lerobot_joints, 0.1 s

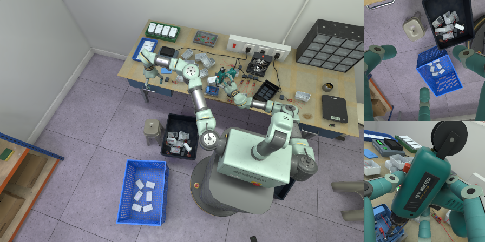R joints 72 0 -101 81 -15 -47 -143, 604 249 187, 70 71 -7, 70 -70 -15, 55, tips 0 -38 146, 21 18 150, -34 20 151. L joints 102 26 90 62 -66 -110 55, 392 685 235, 0 0 -100, 29 -96 0, 88, tips 0 52 147, 45 -26 147, -45 -26 147. Torso joints 354. Base. Camera -267 236 1275, 39 15 -91, 31 -95 -2
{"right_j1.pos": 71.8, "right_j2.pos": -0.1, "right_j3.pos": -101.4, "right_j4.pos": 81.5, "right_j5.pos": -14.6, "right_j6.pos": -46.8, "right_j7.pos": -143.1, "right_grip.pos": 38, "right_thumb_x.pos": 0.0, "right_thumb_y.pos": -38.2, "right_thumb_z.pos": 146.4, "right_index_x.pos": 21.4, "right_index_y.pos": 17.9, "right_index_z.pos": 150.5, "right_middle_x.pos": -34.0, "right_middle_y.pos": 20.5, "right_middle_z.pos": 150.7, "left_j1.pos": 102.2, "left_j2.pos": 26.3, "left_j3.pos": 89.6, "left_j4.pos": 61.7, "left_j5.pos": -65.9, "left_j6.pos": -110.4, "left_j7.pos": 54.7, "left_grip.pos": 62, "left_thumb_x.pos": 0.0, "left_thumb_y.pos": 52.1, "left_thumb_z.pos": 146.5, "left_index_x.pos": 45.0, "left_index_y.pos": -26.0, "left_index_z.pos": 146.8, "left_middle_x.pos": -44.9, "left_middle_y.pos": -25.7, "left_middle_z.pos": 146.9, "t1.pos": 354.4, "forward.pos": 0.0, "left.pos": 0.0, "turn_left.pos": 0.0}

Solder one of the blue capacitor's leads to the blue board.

{"right_j1.pos": 71.9, "right_j2.pos": -0.1, "right_j3.pos": -101.5, "right_j4.pos": 81.5, "right_j5.pos": -14.7, "right_j6.pos": -46.8, "right_j7.pos": -143.3, "right_grip.pos": 28, "right_thumb_x.pos": 0.0, "right_thumb_y.pos": -23.7, "right_thumb_z.pos": 142.8, "right_index_x.pos": 11.4, "right_index_y.pos": 3.8, "right_index_z.pos": 146.1, "right_middle_x.pos": -17.9, "right_middle_y.pos": 10.4, "right_middle_z.pos": 147.3, "left_j1.pos": 102.2, "left_j2.pos": 26.3, "left_j3.pos": 89.6, "left_j4.pos": 61.7, "left_j5.pos": -65.9, "left_j6.pos": -110.4, "left_j7.pos": 54.7, "left_grip.pos": 62, "left_thumb_x.pos": 0.0, "left_thumb_y.pos": 52.4, "left_thumb_z.pos": 147.0, "left_index_x.pos": 45.3, "left_index_y.pos": -25.6, "left_index_z.pos": 146.9, "left_middle_x.pos": -45.2, "left_middle_y.pos": -25.8, "left_middle_z.pos": 146.9, "t1.pos": 354.4, "forward.pos": 0.0, "left.pos": -0.1, "turn_left.pos": 0.0}
